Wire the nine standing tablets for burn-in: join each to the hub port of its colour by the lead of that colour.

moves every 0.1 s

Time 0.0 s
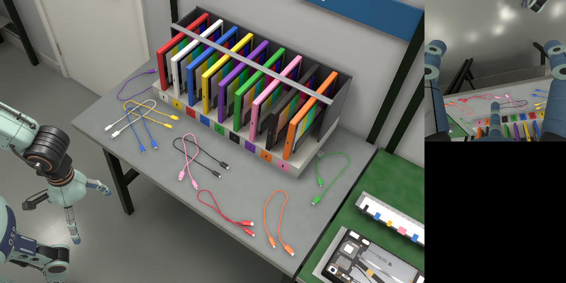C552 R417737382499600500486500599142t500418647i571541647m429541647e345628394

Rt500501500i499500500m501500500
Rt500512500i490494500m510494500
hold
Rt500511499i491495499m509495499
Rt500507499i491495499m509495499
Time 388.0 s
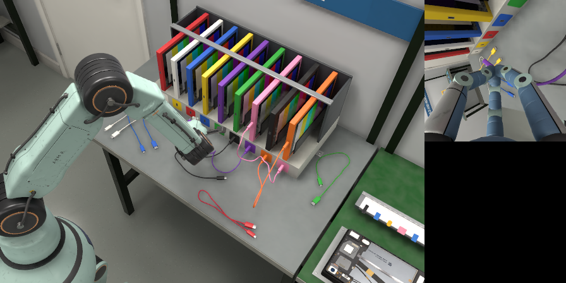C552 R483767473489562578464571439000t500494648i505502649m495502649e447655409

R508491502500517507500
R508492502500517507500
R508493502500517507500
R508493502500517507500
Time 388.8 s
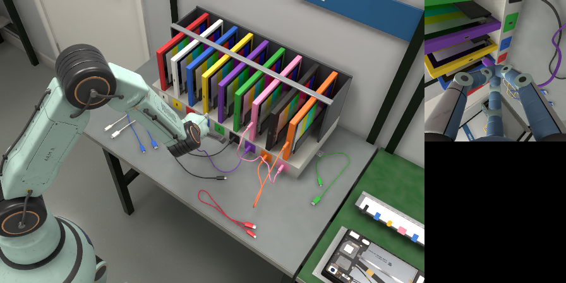C552 R491761474516562577425558469000t500494648i505502649m495502649e439649408

R507495500501514506500
R506496502500511504500
R510500510500506503500
R513503517500502501500
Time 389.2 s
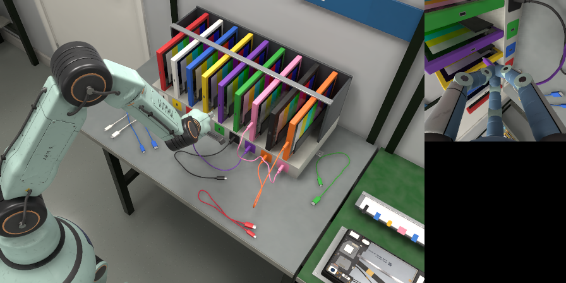C552 R495760477522562575418553480000t500494648i505502649m495502649e437648409

R513504517
R509502512
R505500506
hold
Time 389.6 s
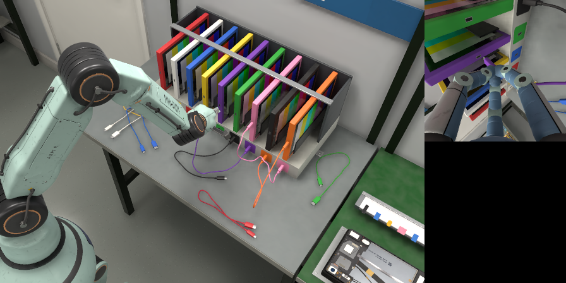C552 R499761481523563575418554480000t500494648i505502649m495502649e440651412

hold
hold
hold
hold
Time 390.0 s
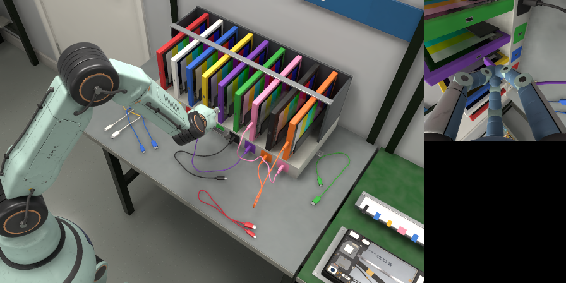C552 R499761481523562575418554480000t500494648i505502649m495502649e440650412

hold
hold
hold
hold
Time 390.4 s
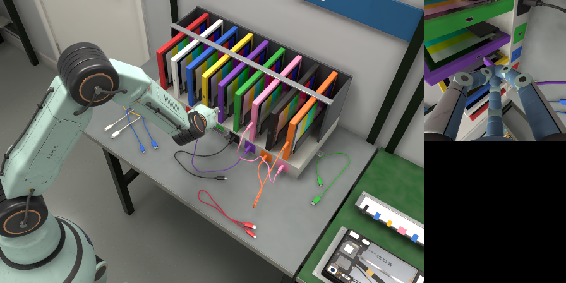C552 R499761481523562575418554480000t500494648i505502649m495502649e440650412

hold
hold
hold
hold
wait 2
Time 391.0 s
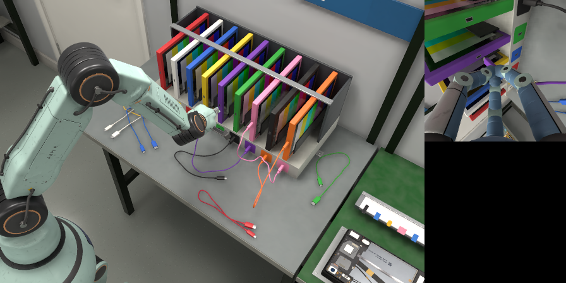C552 R499761481523562575418554480000t500494648i505502649m495502649e440650412

hold
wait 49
R498500500497500494500
R497500500495499488500
R496499501494499487500
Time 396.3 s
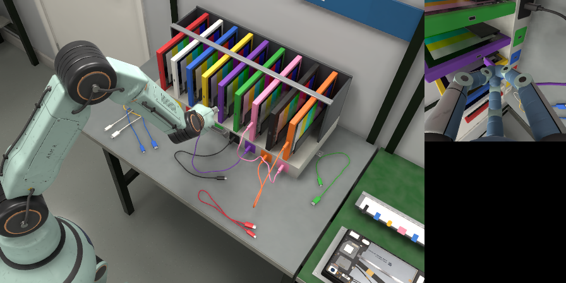C552 R498761481528563573423560477000t500494648i505502649m495502649e438649412

R496500501493500487500
R496500501493500486500
R496500500493500486500
R496500500493499486500
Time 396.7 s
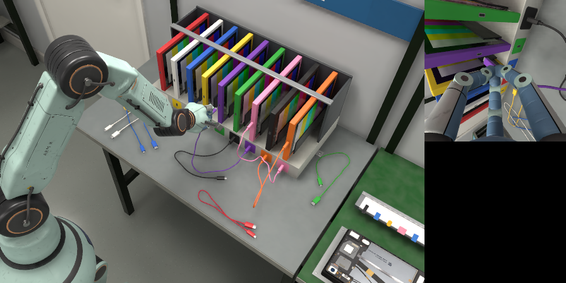C552 R497761481540563566437572470000t500494648i505502649m495502649e433647414

R497501500493499488500
R498501500496500492500
hold
hold
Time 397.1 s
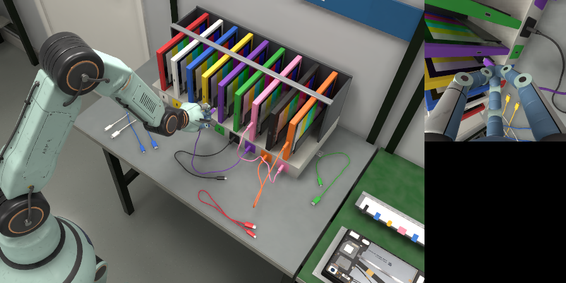C552 R496761481548562563446577465000t500494648i505502649m495502649e431647416

hold
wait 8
Rt500526482i466481470m534481470
Rt500524485i469483475m531483475
Rt500522486i471484477m528484477
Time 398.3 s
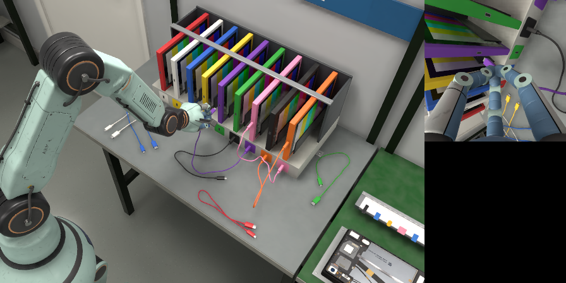C552 R496761481547562563446577465000t500494648i505502649m495503649e431647416

Rt500520487i473485479m527485479
Rt500519489i474486481m526485481
Ri475486482m525486482
Rt500518489i476487482m524486482
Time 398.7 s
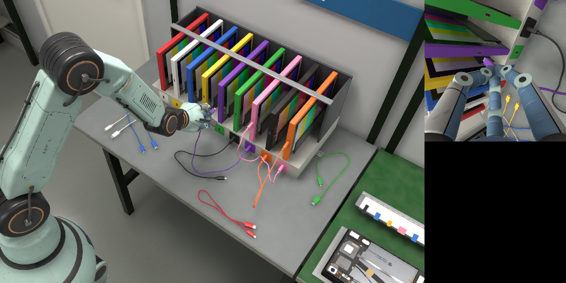C552 R496761481547562563446577465000t500493648i505502649m495503649e431647416

Rt500518490i476487483m524487483
Ri477487483m523487483
Ri477487484
Rm523487484
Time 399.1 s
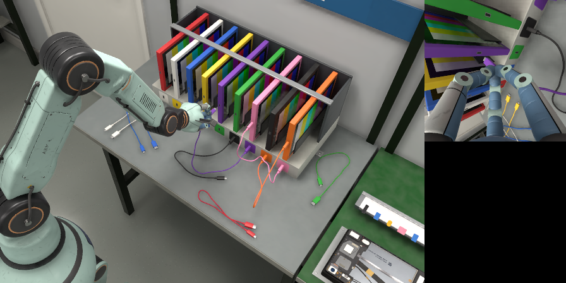C552 R496761481547562563446577465000t500493648i505502649m495503649e431647416

Rt500517490
hold
hold
hold
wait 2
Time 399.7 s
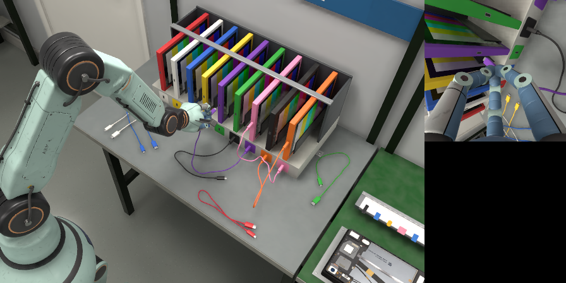C552 R496761481547562563446577465000t500493648i505502649m495503649e431647416

Rm522487484
hold
hold
hold
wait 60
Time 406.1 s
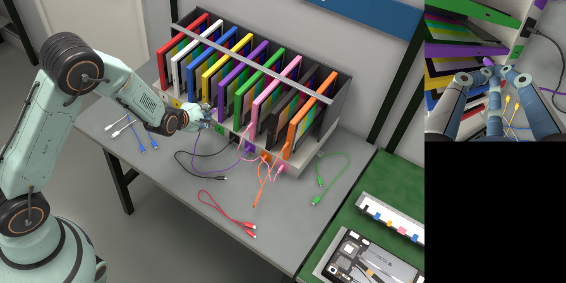C552 R496761481547562563446577465000t500493648i505502649m495503649e431647416

R498510501498495499500
R495521503497489498500
R494525503497487497500i478488484
R494524503497487497500
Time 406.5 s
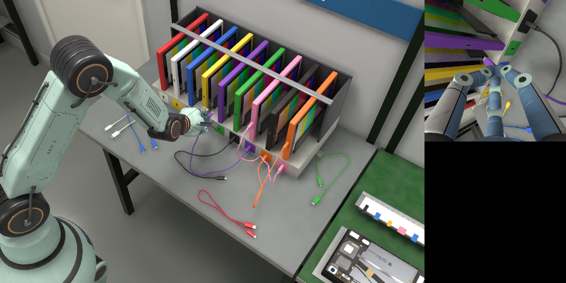C552 R494768482541563566453577456000t500493648i505502649m495503649e436651418

R494524503497487498500
R494524503497488498500
R494525503496487497500
R494524504497487497500
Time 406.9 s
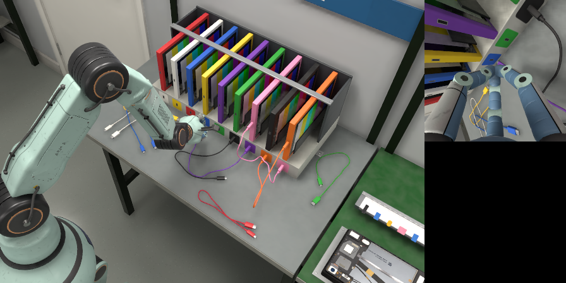C552 R491778483530565570466576444000t500493648i505502649m495502649e443658421

R494524503497487498500t500503499i498500498m502500498
R494524503497488498500t500502499i499500498m501500498
R494524503496488497500t500502498
R495523504497488497500i498498498
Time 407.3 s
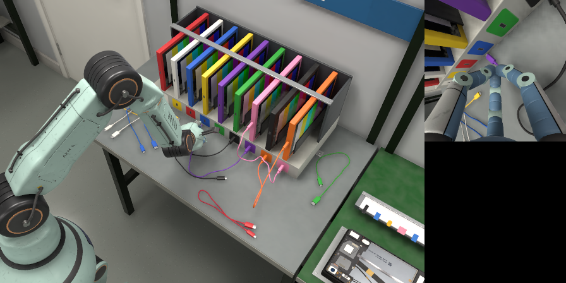C552 R488789485519567571481574435000t500493648i507504649m493504649e448666424

R497520502498492499500t500504498i496496497m505497497
R499515500t500506497i494495496m506496496
R500510500500500500500m507495496
R500507500i494496496m506496496
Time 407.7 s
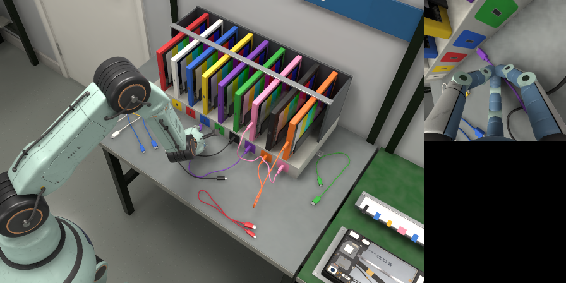C552 R487796486515568571486573433000t500493647i507504648m494504648e452672425

R500504500
Rt500509496i487492494m513492494
Rt500513493i481489489m519489489
Rt500517491i477487486m523487486
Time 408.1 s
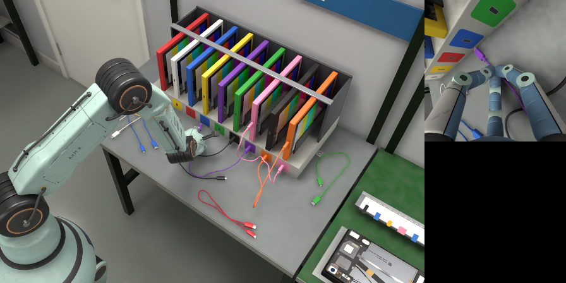C552 R487797486515568571486573433000t500493647i506503648m494503649e452673426

Ri477487485m523487485
hold
hold
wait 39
R500499505500499500500
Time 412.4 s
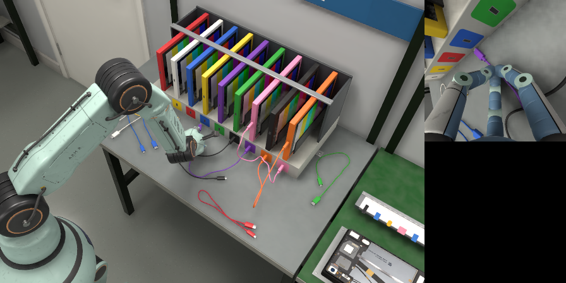C552 R487797486515568571486573433000t500493648i506503649m495503649e452673426

R501498510500498500500t500513493i483491488m517490488
R501498512500497500500t500504497i494497494m506497494
R501498511500497500500t500497498i503502497m497502497
R501498511500497500500t500496499i504503498m496503498
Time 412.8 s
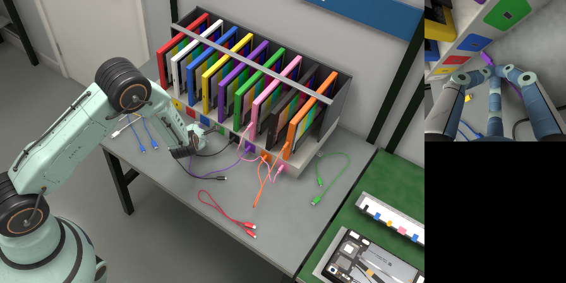C552 R488796491512568572489573433001t500491647i507504647m493504647e451673427

R501498511500497500500i503502499m497502499
R501499507500498500500
hold
hold
hold
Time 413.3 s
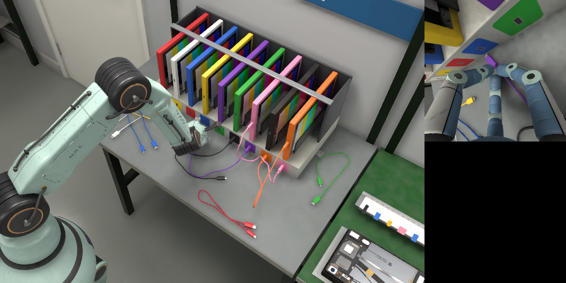C552 R488796493510568572490573432006t500489647i510505646m491505647e451674428

R500500501
R500500504
R500501505
R500501505
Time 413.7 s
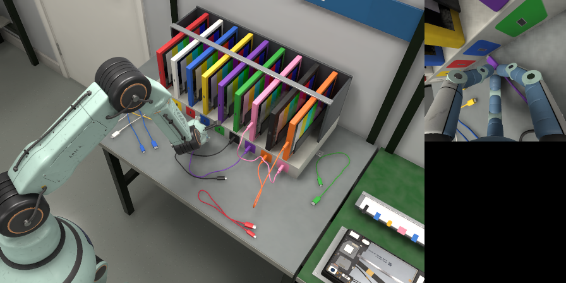C552 R488796495510568572490573432006t500489647i510505646m491506647e451674428

R500502505
R500503504
R500503502
R500503500
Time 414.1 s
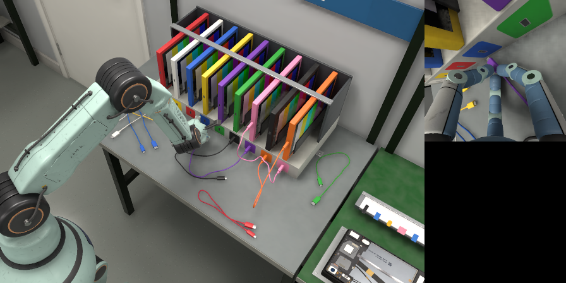C552 R488797496510568572490573432006t500489647i510505646m491506647e451676429

hold
R501502500
R501503500
R500503500
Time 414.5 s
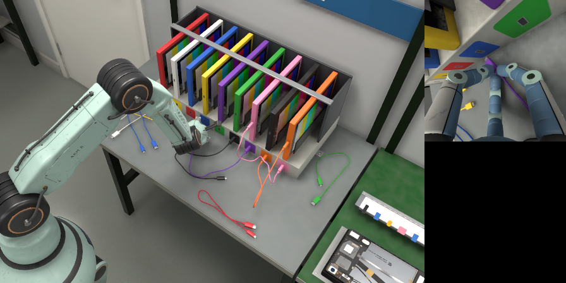C552 R488798496510568572490573432006t500489647i510505646m491505647e452676430

R500503500
R500503500
R500500500
hold
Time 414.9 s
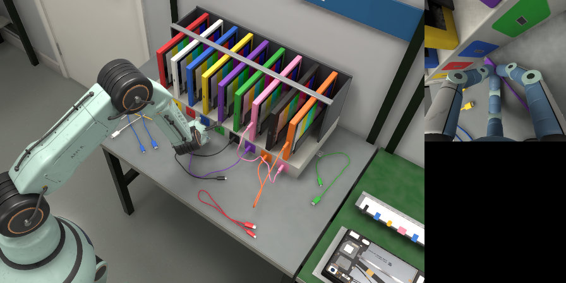C552 R488798496510568572490573432005t500489647i509505646m491505646e452677430

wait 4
Rt500501500i499500501m500501501
Rt500505500i496498500m504498500
R500501500
Rt500505500i495498500m505498500
Rt500506500i495498500m505498500
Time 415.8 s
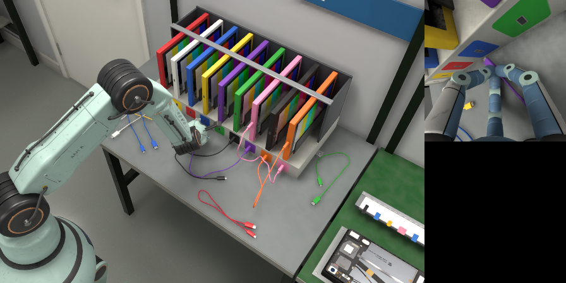C552 R488798496510568572490573432000t500492648i508504647m493504647e452677430

Rt500507499i494497499m506497499
Rt500508499i493497499m507497499
R500502501t500508496i492496496m508496496
R500503501t500512494i487493493m513493493
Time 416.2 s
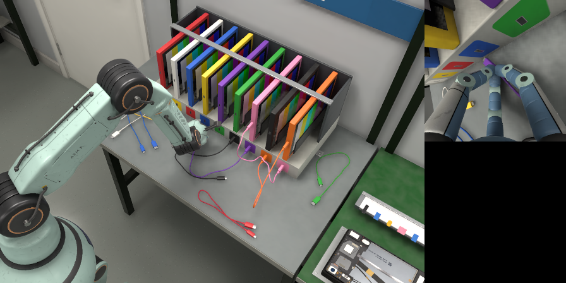C552 R488798495510568572490573433000t500493650i507503649m493503649e452677429

Rt500516491i483491489m517491489
Rt500516492
hold
Rt500512494i488494493m512494493
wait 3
R500501500
R500500499
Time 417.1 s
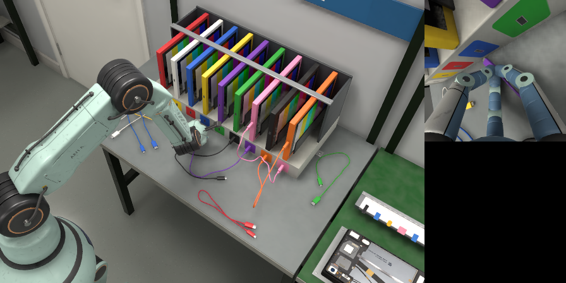C552 R488798496510568572490573433000t500493649i506503649m494503649e452677429

R500500498
R500500498t500513494i487493493m513493493
R500499498t500514493i486492492m514492492
R500498497i485492491m515492491
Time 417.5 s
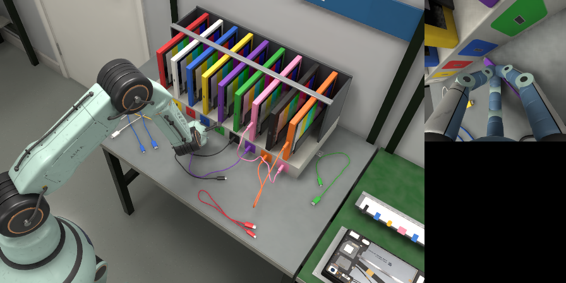C552 R488798495510568572490573432000t500494649i506504649m494504649e452676429

R500495498t500515492i484491490m516491490
R500490500i484490489
R500485500
R500482500500499500500
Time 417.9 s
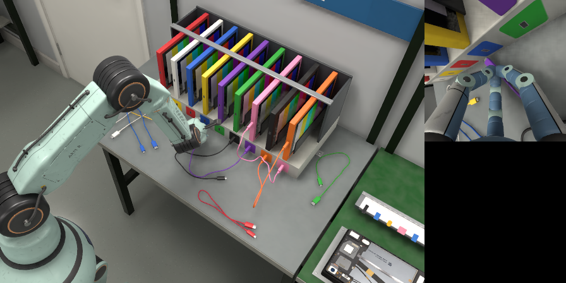C552 R488793494510568572490573432000t500494649i506504649m494504649e450673428

R500485500
R500493500
hold
R500500500
hold
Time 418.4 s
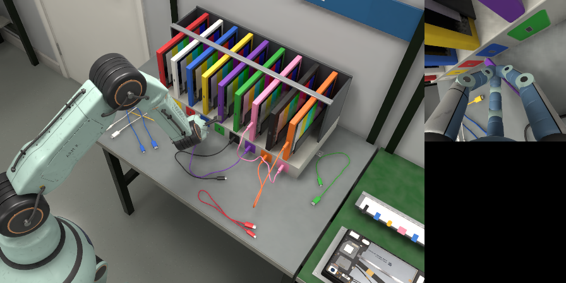C552 R488790494510568572491573432000t500494649i506504649m494504649e449670427

hold
hold
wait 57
R499497496
R497494493
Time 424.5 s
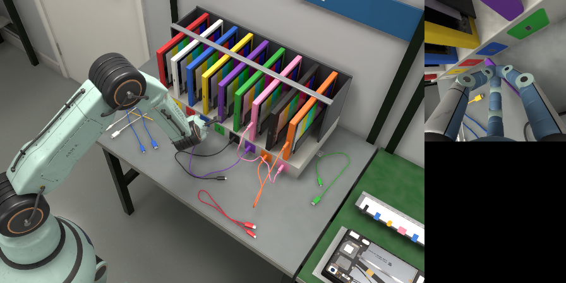C552 R488789493510568572491573432000t500494649i506504649m494504649e449669426

R496493492496499499500
R497493492491498498500
R498490493488498496500
R498489493485500494500
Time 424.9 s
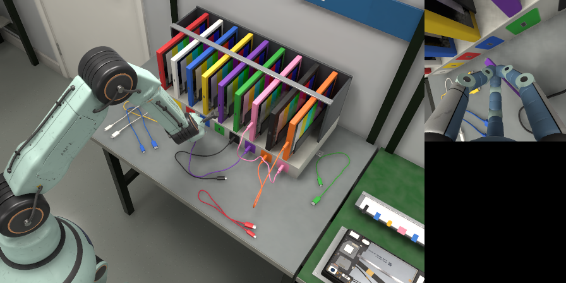C552 R486786489512577563495563423000t500494649i506504649m494504649e445664425

R498488494484502492500
R499488497485505491500
R499489499486506490500
R498489501486507489500
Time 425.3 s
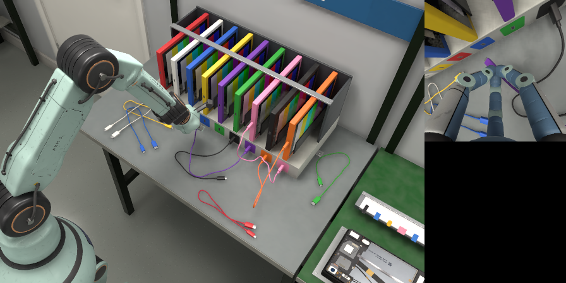C552 R487781488527586543498545411000t500494649i506504649m494504649e435656426

R498489501488507489500
R499489502488507488500
R499490501489507487500
R499491501489506486500
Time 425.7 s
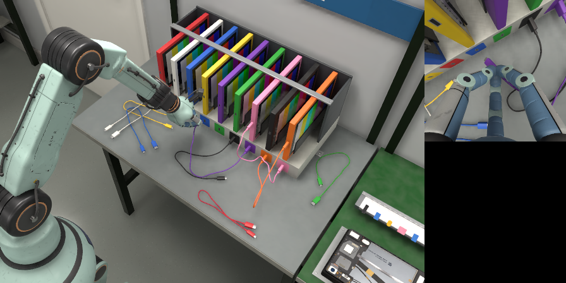C552 R487777487546585525495530405000t500494649i506504649m494504649e428654429

R499491500490506486500
R500492499491505486500
R501493497492503485500
R501493497492502483500
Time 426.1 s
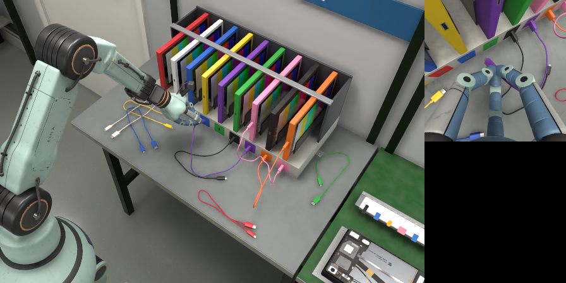C552 R488773486565575511495519402000t500494649i506504649m494504649e423655434

R502493497494501483500
R502494497495500483500
R503495497496498482500
R503495498497497482500
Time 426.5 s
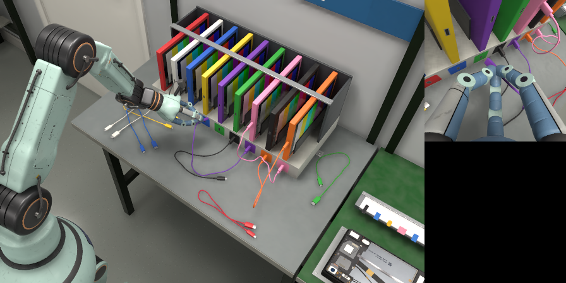C552 R489769485582556507501512401000t500494649i506504649m494504649e420658440

R503497498498496482500
R503497497499496482500
R503497496500496482500
R502497495500496482500
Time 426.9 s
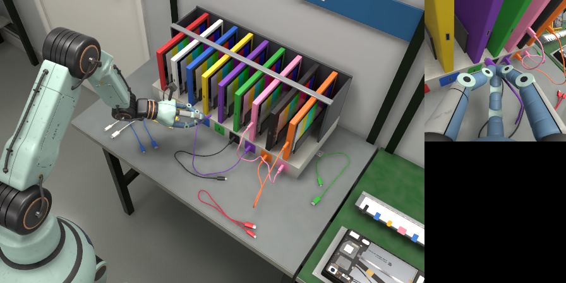C552 R491767484594532513510510401000t500494649i506504649m494504649e421665445

R501497494500496482500
R501497494500496483500
R502497493500496483500
R502497492500496483500
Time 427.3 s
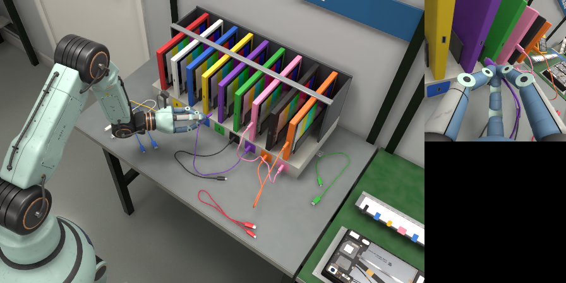C552 R492765481598508519518507402000t500494649i506504649m494504649e424674450

R501498494501496485500
R502498496501496489500
R506499503501498494500
R509499510t500512494i488492492m512492492
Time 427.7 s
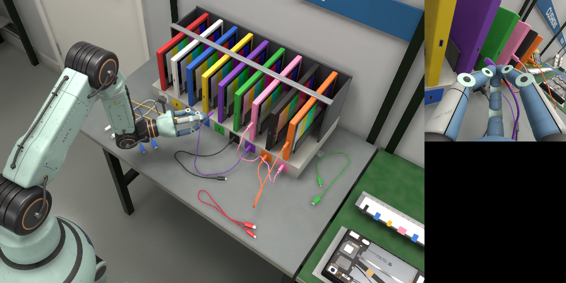C552 R493764481597494523523505403000t500494649i506504649m494504649e427681452

R509500512500500499500t500511494i488492493m512492493
R507500509
Rt500512494i487492492m513492492
R501500501t500513493i486491491m514491491
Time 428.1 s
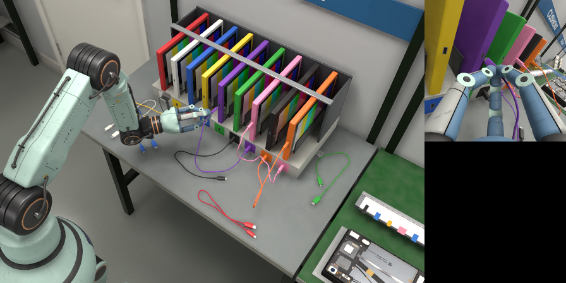C552 R496763485597494523523505403000t500494649i506504649m494504649e428683453

Rt500514493i485490490m515490490
Rt500513494i486491492m514491492
Rt500511495i488492493m512492493
hold
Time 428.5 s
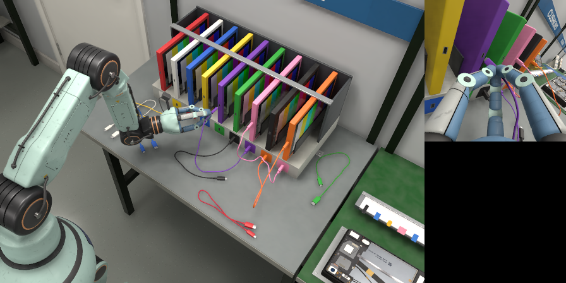C552 R496764485597494523523505403000t500494649i506504649m494504649e428683453

Rt500511494
R500500500499500499500
R501501500496500495500
R501503501492501489500
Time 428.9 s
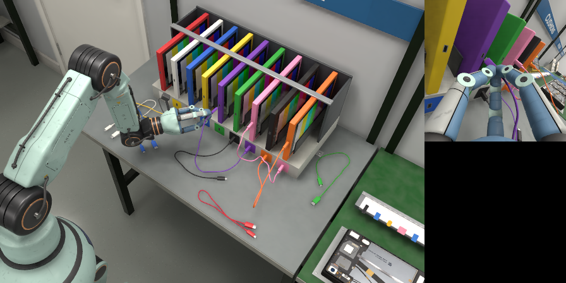C552 R496764485597490523523500403000t500494649i506504649m494504649e429684453

R501503501490501487500t500512494i487492492m513492492
R502503501489501486500t500513493i486491491m514491491
R502503500489501486500
R502503500491501487500
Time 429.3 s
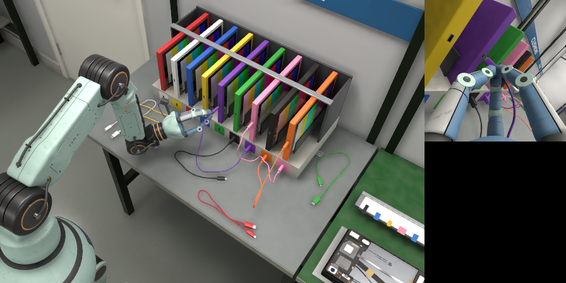C552 R497765485593474525520480404000t500494649i506504649m494504649e432694455

R501501500495500492500
R500501499498500497500t500511495i488492493m512492493
hold
hold
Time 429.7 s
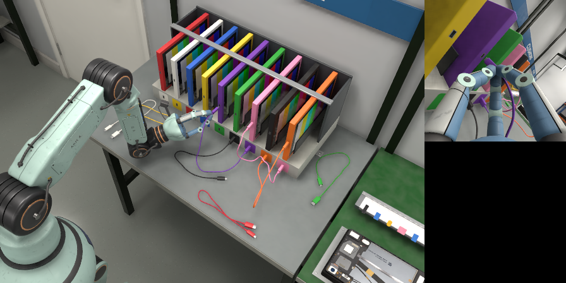C552 R497765485592470525518476405000t500494649i506504649m494504649e433698456

R500499501501500503500t500512494i487492492m513492492
R499498501503501505500t500513493i485491491m514491491
R499498501504502506500t500512494i487492492m513492492
R499498501503502506500i488492492m512492492
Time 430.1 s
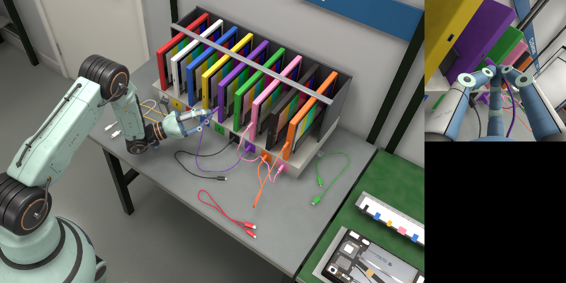C552 R497764485594476523518481403000t500494649i506504649m494504649e432695456

R500499501502501504500t500511494
R500500500
Rm512492493
Ri488492493
